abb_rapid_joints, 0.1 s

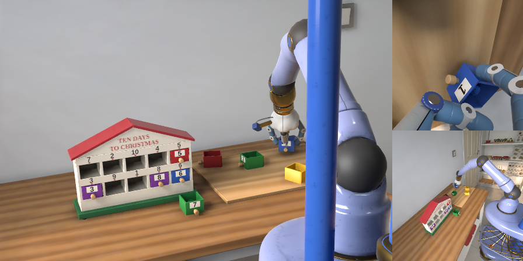R joints 7 46 -6 82 -11 29 32, 684 -166 47, 35 -24 -90, 76 -50 43, 49, tips 0 29 102, 32 15 148, -30 15 148. Torso joints 475. Base. Camera -856 625 683, 90 -29 -32, -32 -95 -5
MoveAbsJ [7.3,46.0,-6.0,81.8,-11.5,29.4,31.7], vmax, fine, tool0;
g_MoveTo 48.8;
Set_thumb [0.0,28.7,101.9];
Set_index [31.6,15.2,148.3];
Set_middle [-30.0,14.7,148.2];
Set_torso [475.0];
Set_base [0.0,0.0,0.0];

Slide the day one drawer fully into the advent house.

MoveAbsJ [4.8,42.4,-7.6,83.0,-12.7,32.3,32.5], vmax, fine, tool0;
g_MoveTo 34.0;
Set_thumb [0.0,28.6,101.9];
Set_index [22.7,13.3,146.9];
Set_middle [-21.0,13.1,146.4];
